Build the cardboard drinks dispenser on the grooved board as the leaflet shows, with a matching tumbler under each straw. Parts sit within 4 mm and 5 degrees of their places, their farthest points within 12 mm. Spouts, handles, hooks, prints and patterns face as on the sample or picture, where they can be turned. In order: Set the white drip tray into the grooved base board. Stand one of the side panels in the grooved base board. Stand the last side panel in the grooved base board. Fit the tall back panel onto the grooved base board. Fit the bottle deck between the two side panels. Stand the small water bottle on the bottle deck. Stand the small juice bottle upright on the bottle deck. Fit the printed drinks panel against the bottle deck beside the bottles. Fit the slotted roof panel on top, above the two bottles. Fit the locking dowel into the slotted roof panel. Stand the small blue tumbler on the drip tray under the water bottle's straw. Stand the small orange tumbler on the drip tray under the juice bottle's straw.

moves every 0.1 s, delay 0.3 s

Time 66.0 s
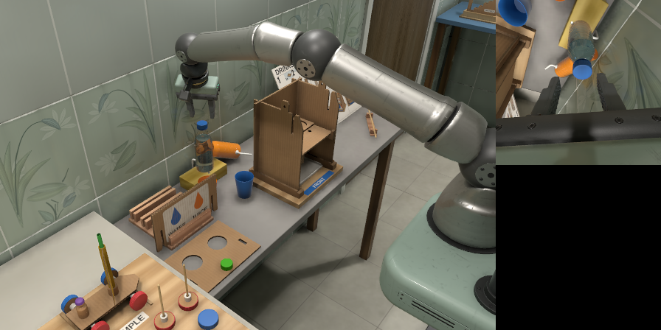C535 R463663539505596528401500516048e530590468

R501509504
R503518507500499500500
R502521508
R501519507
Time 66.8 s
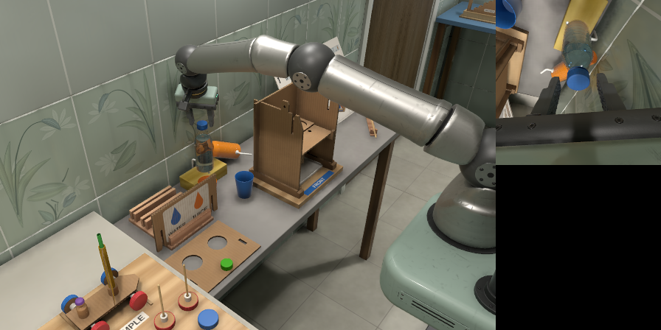C535 R462670541505596529401500517048e529596470

hold
R500499500500500500460
R500500500500500500460
R500500500500500500467
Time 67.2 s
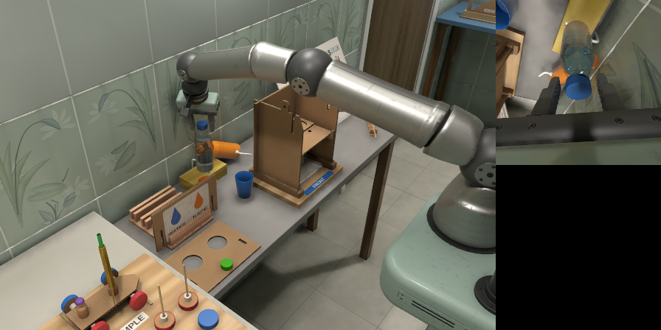C535 R463676543505596529401500517048e529599471

hold
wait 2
R501487498
R502474496500499500500
R504465496500496500500
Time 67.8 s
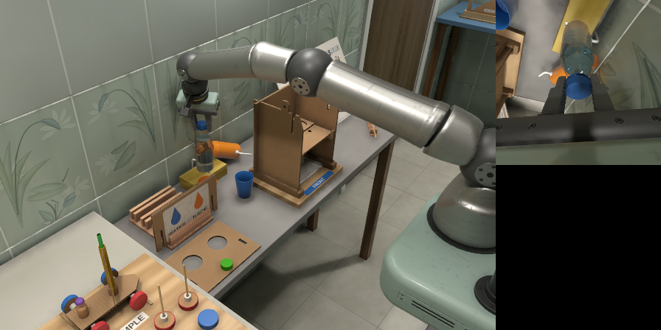C535 R463676543505596529401500517030e529599471

R507465497500493500500
R511464498500488500500
R515462499500484500500
R519461503500483500500
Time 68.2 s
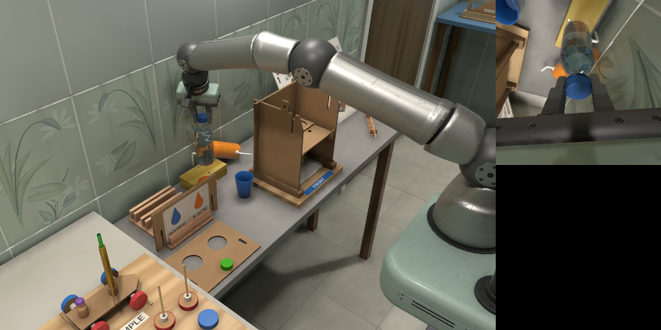C535 R464667542504596529401500514030e530592469

R521460506500482500500
R524459509500482500500
R525459510500482500500
R526460511500482500500
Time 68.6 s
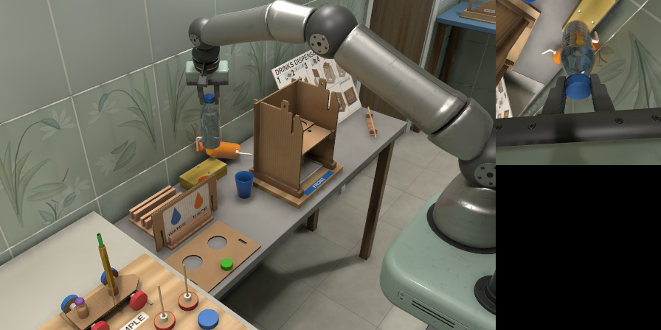C535 R470651542497596529400500492030e538574467

R525460511500482500500
R524462509500482500500
R523467508501482500500
R522471506501482500500
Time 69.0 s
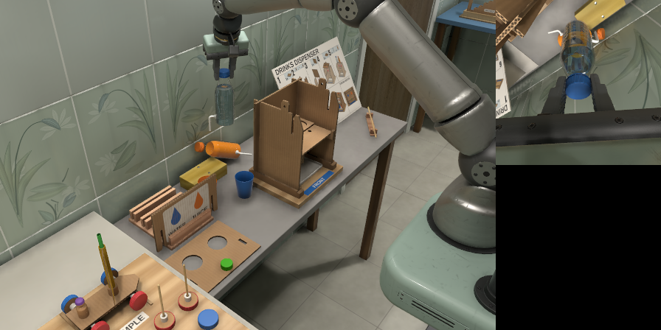C535 R481634546490596527406500465030e551560468

R521473505500481500500
R519476503500481500500
R518478502500482500500
R517481500500482500500
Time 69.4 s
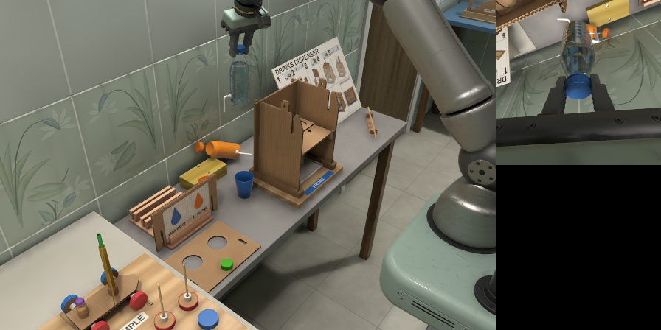C535 R491619550482595524420500441030e562552470

R517483499500482500500
R516485499500482500500
R515487498500482500500
R514490497501482500500
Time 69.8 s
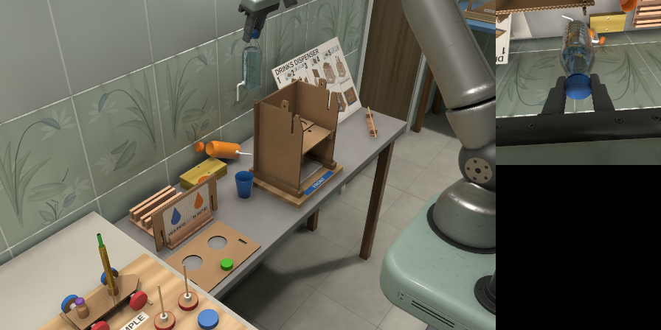C535 R499609550476596517440500420030e571548471

R514491496500482500500
R513493496500482500500
R512496497500482500500
R511498496500482500500
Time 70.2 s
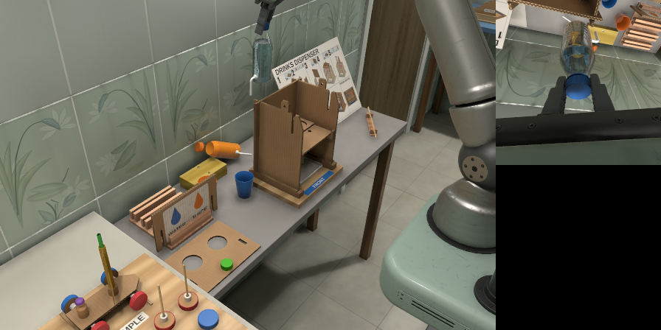C535 R505605550473596511461500408030e578545472

R511499495500482500500
R510502495500481500500
R509503495500482500500
R509506495500482500500
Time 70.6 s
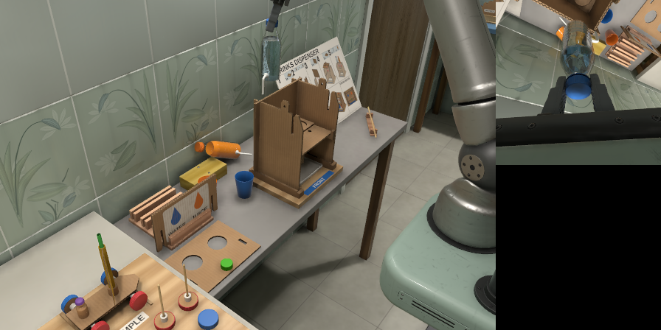C535 R511602548471596503491500400030e582544474

R508508495500482500500
R507509495500482500500
R507511494500482500500
R507512494500482500500
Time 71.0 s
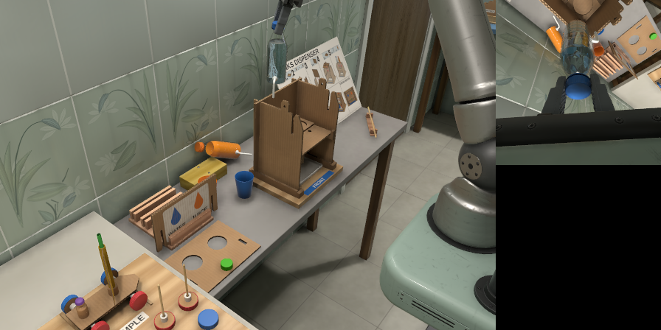C535 R515604546471596494519500402030e585545476

R506513494500482500500
R505514495500482500500
R505515495500482500500
R504517495500482500500
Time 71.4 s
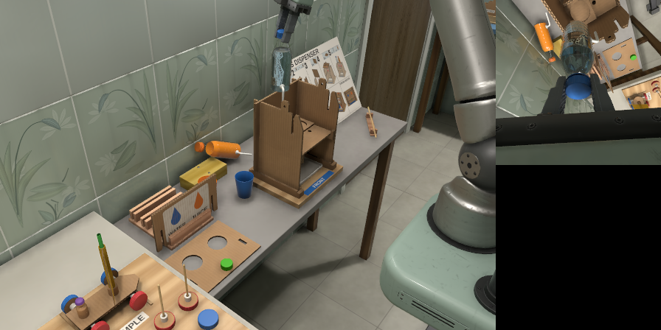C535 R518609543474596487545500411030e587546478

R503518496500482500500
R502521497500481500500
R501523497500482500500
R498527497500482500500
